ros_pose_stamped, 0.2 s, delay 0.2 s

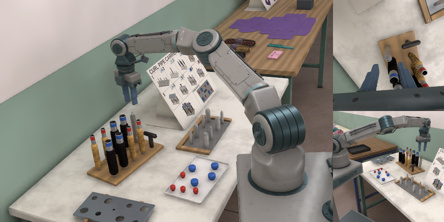R 564 -452 207, 0 0 -100, -75 67 0, 37. Base. Camera 194 993 906, 14 -88 -46, -99 -11 -10
pose: {position: {x: 0.5642, y: -0.4516, z: 0.2071}, orientation: {x: -0.409, y: 0.913, z: 0.001, w: 0.001}}
gripper: {position: 0.0373}
base: {forward: 0.0000, left: 0.0000, turn_left: 0.000}

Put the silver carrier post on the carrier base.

pose: {position: {x: 0.5679, y: -0.4512, z: 0.1648}, orientation: {x: -0.409, y: 0.913, z: 0.001, w: 0.001}}
